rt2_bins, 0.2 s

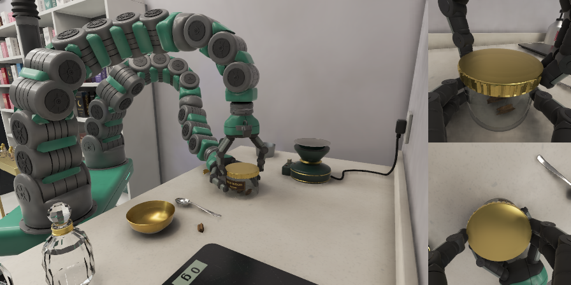R 551 -247 74, 0 0 -100, -100 -1 0, 84, tips 0 -52 145, 12 48 147, -12 49 147. L 548 -240 25, 36 -90 -24, -93 -37 0, 85, tips 0 51 146, 12 -52 147, -12 -51 147. Camera 411 -890 317, 10 96 -25, 99 -11 -3

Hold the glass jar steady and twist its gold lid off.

0 129 128 127 128 128 157 116 128 128 128 128 128 128 128 128 128 128 128 128 128 128 128 113 128 128 128 128 128 128 128 128 128
